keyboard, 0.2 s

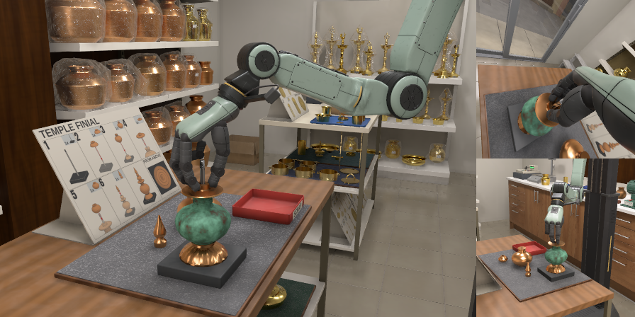R -69 275 853, 0 100 0, -94 0 -35, 19, tips 20 35 149, 31 73 150, 8 74 150, -14 48 77. Camera 476, 0 26 97, 100 -1 0

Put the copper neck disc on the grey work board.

> r17 x15 thumb 0 1 0 ring 0 0 -2
